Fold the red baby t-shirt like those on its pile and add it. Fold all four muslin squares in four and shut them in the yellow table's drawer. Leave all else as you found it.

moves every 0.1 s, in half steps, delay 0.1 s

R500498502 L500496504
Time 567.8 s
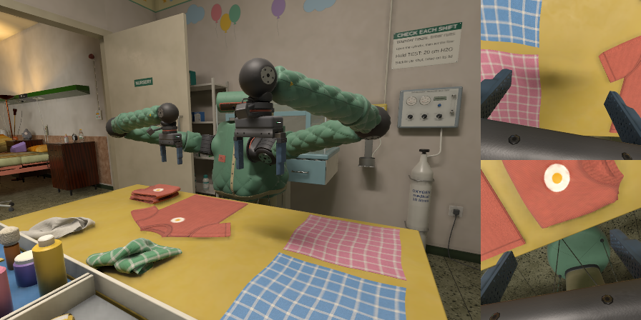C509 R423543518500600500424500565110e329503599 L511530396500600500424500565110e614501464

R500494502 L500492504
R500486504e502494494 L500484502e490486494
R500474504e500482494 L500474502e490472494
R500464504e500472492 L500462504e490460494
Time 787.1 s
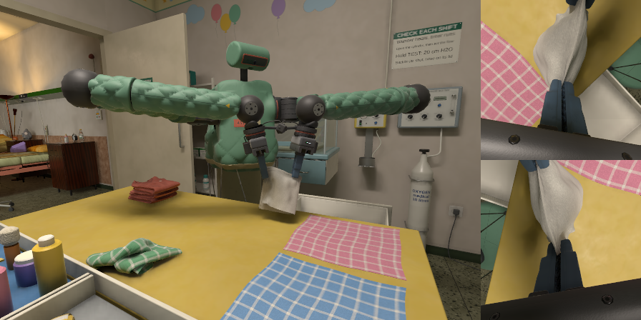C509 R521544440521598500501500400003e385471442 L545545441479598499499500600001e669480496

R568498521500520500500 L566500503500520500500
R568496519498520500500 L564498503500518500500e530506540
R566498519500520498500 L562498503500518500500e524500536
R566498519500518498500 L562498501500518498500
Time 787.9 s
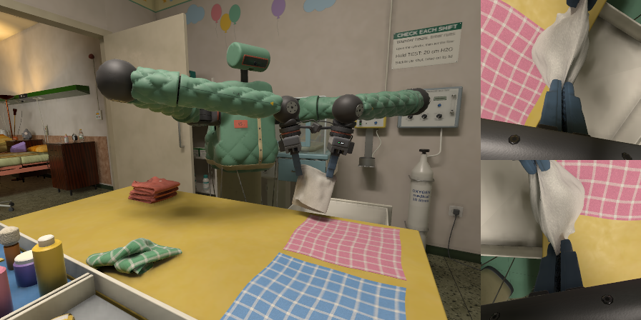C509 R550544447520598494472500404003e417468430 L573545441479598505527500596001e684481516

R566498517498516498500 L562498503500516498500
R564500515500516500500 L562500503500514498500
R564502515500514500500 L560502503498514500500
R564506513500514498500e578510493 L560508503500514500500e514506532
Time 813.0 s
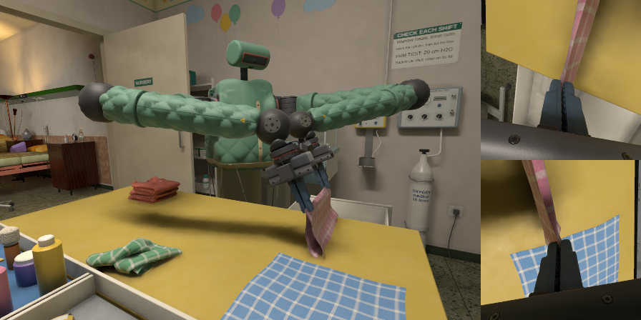C509 R539553388537590478578457455002e400482434 L567553436536591478422542546002e663476490

R470512518494500488500e456522519 L470512520494500488500
R470514518494500488500 L472512518494500488500
R474514518494500490500 L472514518494500490500
R474518518494500492500 L472518518494500492500e464508468
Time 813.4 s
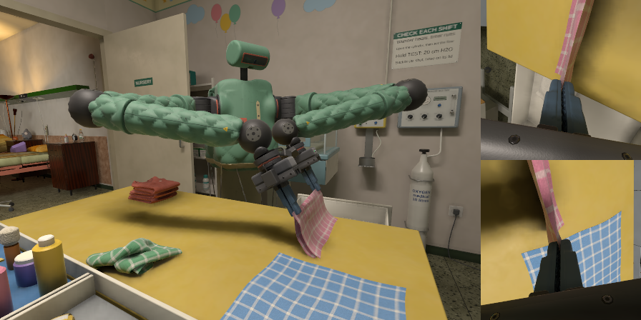C509 R532557391545585474574448457002e389485439 L561556439544586474426551544002e656477483

R474518518496500492500 L474520518496500492500e458490466
R474520518496500494500 L474520518496500492500e452478465
R474522518496500494500 L474520518e458488470
R476522516 L476520518498500496500e464504474
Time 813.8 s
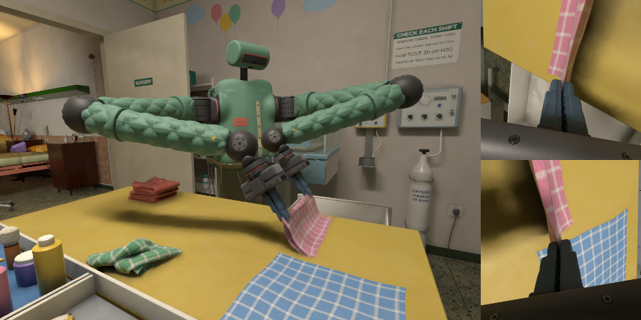C509 R527561395549582471571443459002e381490443 L555561442549582471429557542002e646475476

R478522516498500496500 L478524516498500496500
R480524516498500496500 L478526516498500496500
R478526516498500496500 L478526516
R476526516 L478526516e462504478
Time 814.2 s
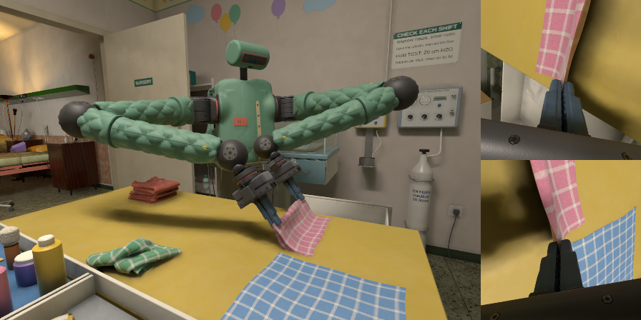C509 R522567397552580470569440459002e376494447 L550566445551580470431560541002e639476471

R478528516 L478526516e456484477
R482524514 L480522514e464490480
R486520512 L484520512500500500500
R490514508 L492516510
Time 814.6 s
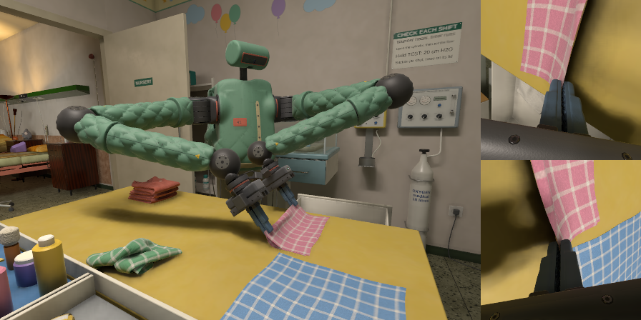C509 R517572400553579469568439460002e371497450 L545572448552580470431560541002e632475466

R494510506 L496510508
L498502504
R500498504
hold
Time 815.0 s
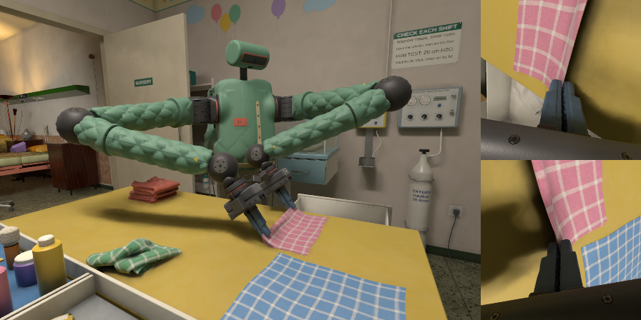C509 R516575401552580470569439460002e370498451 L544574449552580470431560541002e630477465

hold
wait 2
R504498502 L504498502
hold
R504498502 L504498504
